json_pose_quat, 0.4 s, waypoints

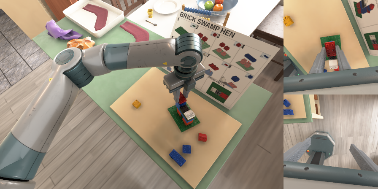R 449 -141 1127, 0 0 -100, 0 -100 0, 128. L 677 323 957, 0 0 -100, 98 -18 0, 31. Camera 444 119 1532, 17 47 -86, 82 -56 -15
{"right": {"position": [0.449, -0.141, 1.127], "rotation": [0.001, 1.000, 0.000, -0.001], "gripper": 0.128}, "left": {"position": [0.677, 0.323, 0.957], "rotation": [0.001, 0.767, 0.642, -0.001], "gripper": 0.031}}

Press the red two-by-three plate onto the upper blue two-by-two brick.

{"right": {"position": [0.450, -0.141, 1.127]}, "left": {"position": [0.676, 0.322, 0.952], "gripper": 0.000}}
